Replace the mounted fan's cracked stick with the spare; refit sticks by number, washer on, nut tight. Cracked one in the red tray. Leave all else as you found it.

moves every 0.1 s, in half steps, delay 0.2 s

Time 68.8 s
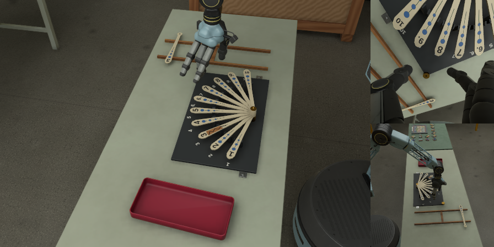C545 R516724555499600500434500424082t500440676i530622660m500545675r470624657e603582537

R528494455500484500500t500510495m500490494
R528496455500486500500t500510490m500490498
R528496455498486498500t500511486m500495500
R528494455498486498500t500510486m500495500
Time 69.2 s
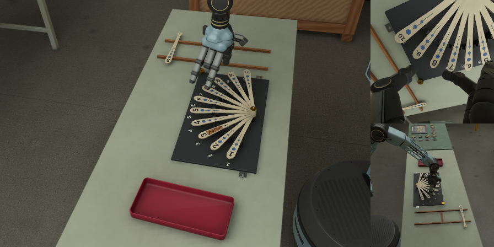C545 R522722545499600500444500417057t500451675i530622660m500531660r470624657e608578533

R528496455500486500500t500510491m500496500
R528498455500486500500t500508496
R528498453500484500500t500506499
R528500455500484500500t500505500
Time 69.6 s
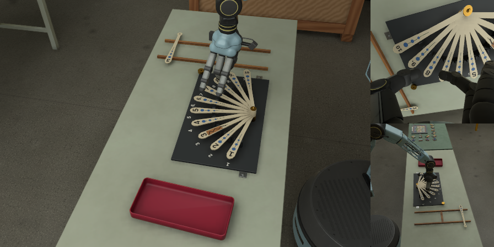C545 R528722536500600500453500412035t500465658i530622660m500524660r470624657e612574530

R528500457500486500500t500506501
R528498455498486500500t500502500i500502498m500497499r500499501
R528500455498484498500i500503497m500500501r500500499
R528502455500484498500t500502500m500501500
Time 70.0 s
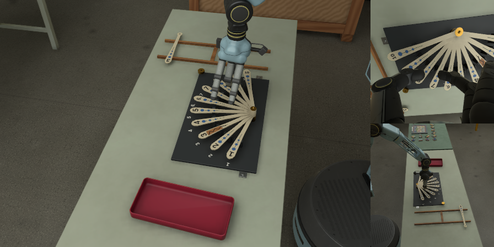C545 R534721527499600500463500407026t500472658i530622660m500522660r470624657e615571526

R526504457500484500500t500503499i500502498m500496498r500499501
R528504455500482500500t500502500i500505496m500501500r500501499
R526504459498482500500
R524504463498484500500i500503497m500502501
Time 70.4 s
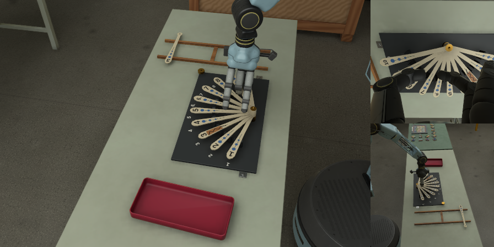C545 R540722517500600500474500403023t500474658i530621660m500521659r470624657e618569523

R520506469500484500500
R517506471500482500500
R517508473500482500500
R515510481500488498500
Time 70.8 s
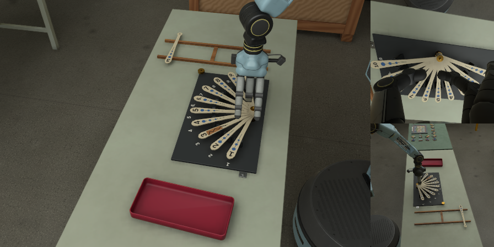C545 R545723509500600500486500401023t500475658i530624657m500522660r470624657e619568521

R509512484500490498500
R507514488498492500500
R506514490498492500500
R504518494
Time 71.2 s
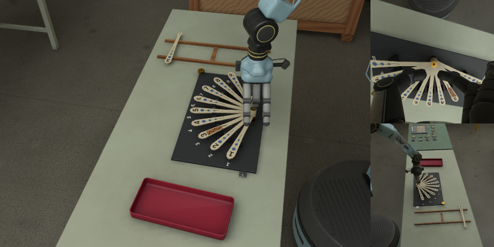C545 R547725505500600500497500400023t500475658i530624657m500522660r470624657e619568520

R502524496500498500500
R502524500
R502520500
R500514500
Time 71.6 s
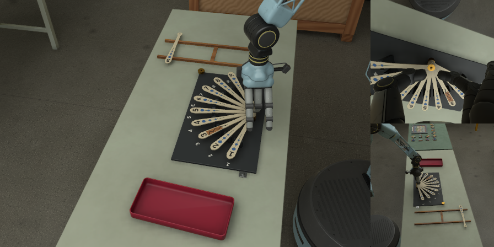C545 R548729503500600500501500400023t500475658i530624657m500522660r470624657e616569520

R498510500
hold
hold
hold
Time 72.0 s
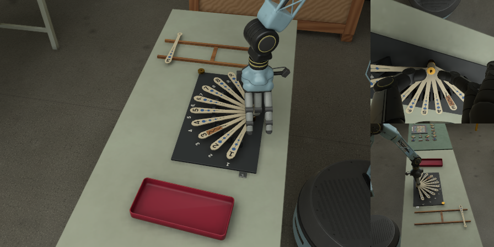C545 R548732503500600500501500400023t500475658i530624657m500522660r470624657e614571520

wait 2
R500508502t500504500m500497500
R500516504t500505500m500495500
Rt500505500
R502504500t500504500m500495500
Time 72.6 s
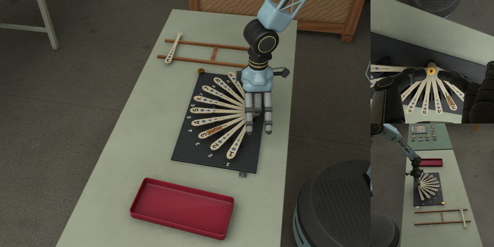C545 R548733503500600500501500400022t500476658i530624657m500521660r470624657e613571520

Rm500501500
Rt500503501m500501500
Rt500499500m500498499
Rt500499499i500495504m500495498r500498502
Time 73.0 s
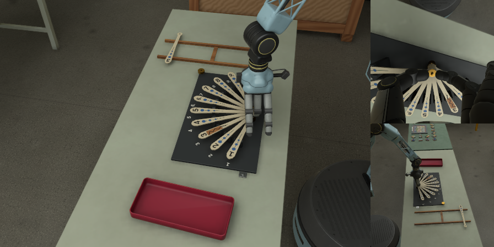C545 R548735504500600500501500400013t500481657i530624657m500517660r470624657e612572520

R498496500t500499499i500493506r500496503
R498488500t500501500i500492506m500496499r500495504
R500478500i500492506m500497499r500495504
R500474500t500502499i500492506r500496503
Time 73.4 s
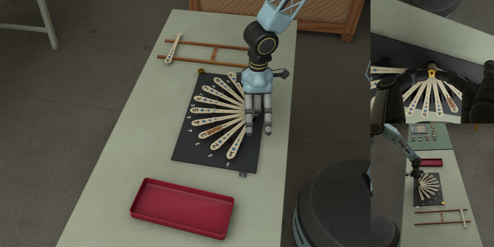C545 R548734504500600500501500400012t500480657i530619661m500516660r470621659e612572520

R500470500i500494504r500496503
R500470500i500495503r500496503
R500474500i500497502r500497503
R500480500r500497503
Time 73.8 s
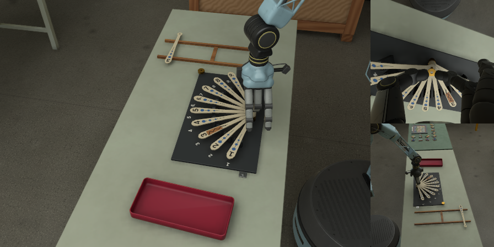C545 R548728504500600500501500400012t500480658i530610668m500516660r470617663e616569520

R500488500r500496503
R500494500r500494504
R500498500
hold
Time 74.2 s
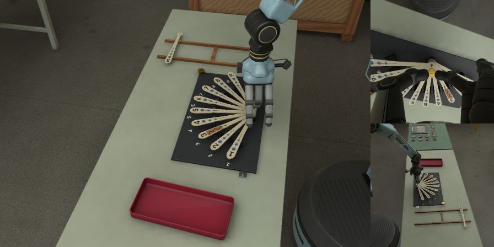C545 R548725503500600500501500400012t500480658i530608669m500516660r470612666e620567520

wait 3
R508494506
R517490517498500500500
R535490532496500500500
R550496546494500500500
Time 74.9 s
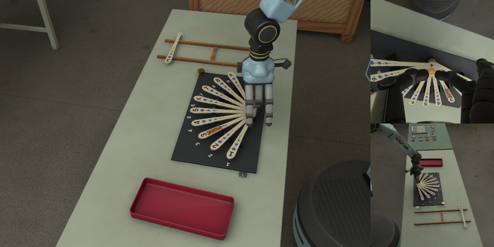C545 R549724504500600500501500400012t500480658i530608669m500516660r470609668e620567520

R565506557
R573514564496500500500
R573526564494500500500
R569538561
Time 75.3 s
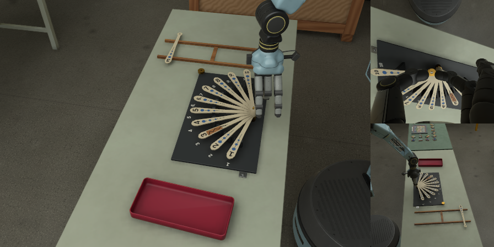C545 R559724513500600497501497400012t500480658i530608669m500516660r470609668e628564524

R561550555496500500500
R552558545496500500500
R537560532
R523556521498500500500
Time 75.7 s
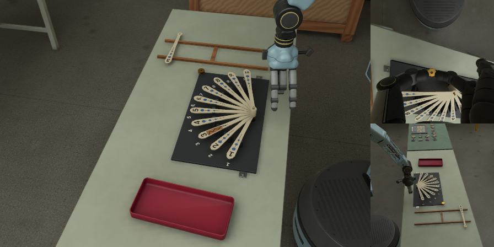C545 R573731525500600493501493400012t500480658i530608669m500516660r470609669e632564532

R512548511
R510540506
R504530502
R502522500
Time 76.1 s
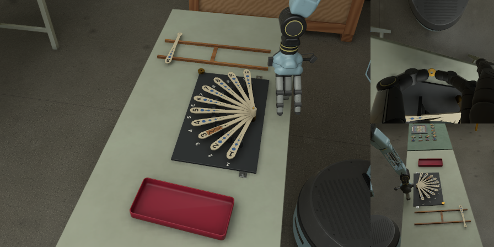C545 R579743530500600491501491400012t500480658i530608669m500516660r470609669e626570540

R500514500
R500508500
hold
hold
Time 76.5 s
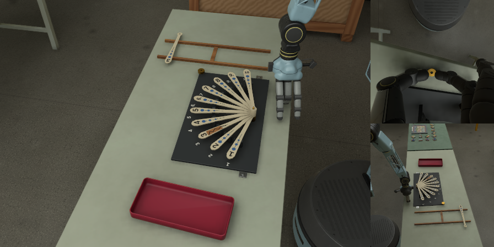C545 R579748531500600491501491400012t500480658i530608669m500516660r470609669e621573541

hold
R500502500m500499500
Rt500501500m500499500
R500502500t500499500m500501500
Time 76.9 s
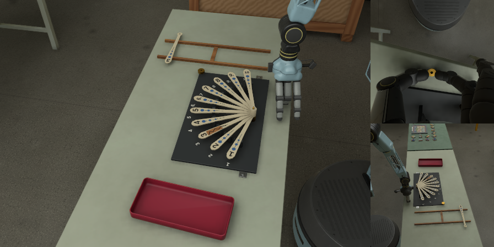C545 R579749531500600491501491400012t500480658i530608669m500516660r470609669e621573541

hold
Rt500498500m500502499
Rt500497500m500502500
Rt500496500m500502500
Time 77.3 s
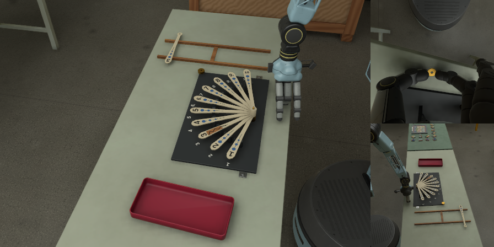C545 R579749531500600491501491400013t500480657i530608669m500517660r470609669e620573541

R500498500
R500486500500502500500t500497501m500501500
R498474500500506500500t500499501i500504498m500502500r500504498
R494462498500516500500t500501500i500510493r500509494
R488456495498530500500i500511491r500511492
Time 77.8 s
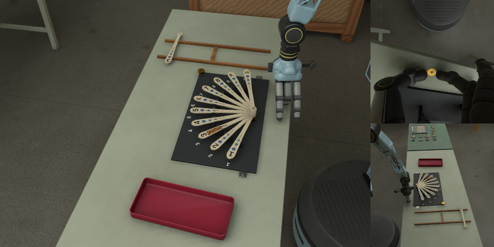C545 R579748531500600491500491400019t500476657i530608669m500519660r470609669e621572541

R476454493498544500500i500510492r500510492
R468458490498554500500t500501500i500507494r500507494
R459466488498560500500i500505496
R455470486498562500500r500502498
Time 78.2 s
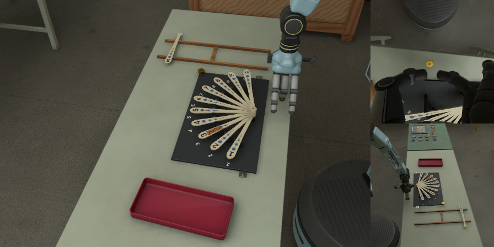C545 R577739530498600491480490402020t500477657i530620661m500520660r470620661e628567536

R451476484498560500500
R447480481498560502500r500501499
R445486481500560502500
R447490483500560502500
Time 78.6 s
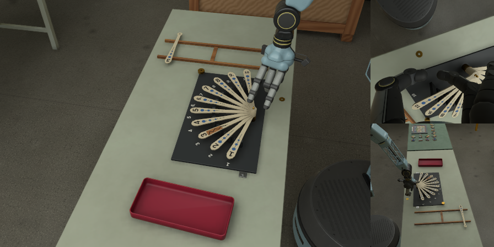C545 R567733527494599491440489421019t500478657i530625657m500520660r470624657e629565528

R449494484500560502500
R455496486500558502500
R465498486500554502500
R473502489500548502500
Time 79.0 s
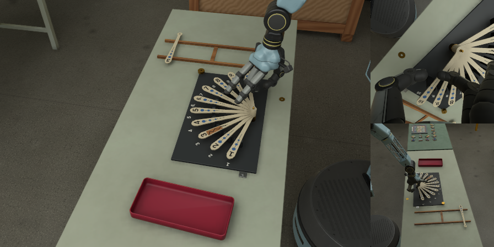C545 R556730523489599494412488455019t500478658i530625657m500520660r470624657e624565520

R480502493502540502500
R486504495502532502500
R492508498500520502500
R496512500500512500500
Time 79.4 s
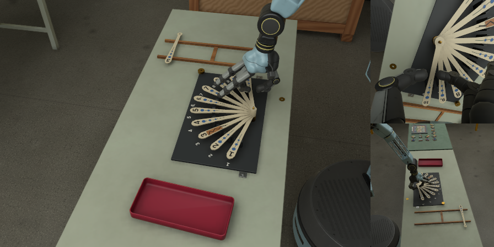C545 R549730521487599498402487489019t500478658i530625657m500520660r470624657e621566512

R498512500
R500508498
hold
hold
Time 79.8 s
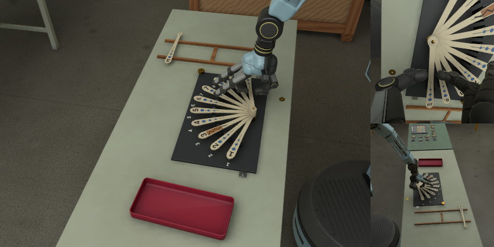C545 R548733521486599500401486500019t500478658i530625657m500520660r470624657e618567509

R500500500
hold
hold
R498508500t500501500m500498500
R498514500t500505500m500495500
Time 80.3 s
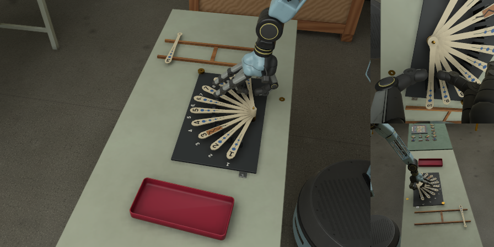C545 R548733521486599500401486499019t500478658i530625657m500520660r470624657e618567510

hold
Rm500495500
Rt500503500m500495500
Rt500503500m500495500
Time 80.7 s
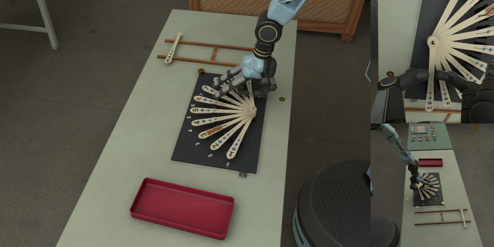C545 R548735521486599500401486499011t500481658i530625657m500516660r470624657e616568510

Rt500504500m500495500
Rt500500499m500499499
R500492500t500501498i500497503m500496497r500497503
R500484500t500503497i500493506m500493495r500493506
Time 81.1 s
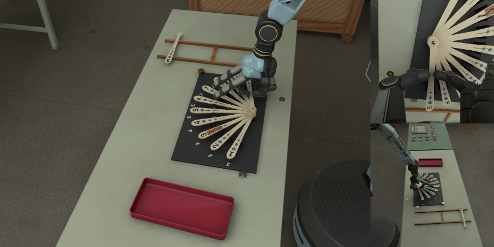C545 R548735521486599500401486499006t500483658i530625657m500513661r470624657e616568510

R500476500i500493506r500493506
R500478500t500504498i500492506m500493497r500492506
R498486500i500492506r500492506
Ri500492506r500492506
